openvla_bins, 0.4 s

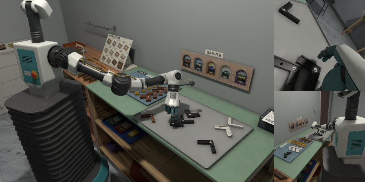R 215 141 1189, 5 89 45, -22 45 -86, 83, tips 15 -2 124, 24 96 125, 6 96 125, -10 40 66, -21 39 60. Base. Camera 754, -6 -88 -47

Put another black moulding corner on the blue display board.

127 129 128 128 128 128 221 128 128 128 128 128 128 128 128 128 128 128 128 128 128 128 128 128 128
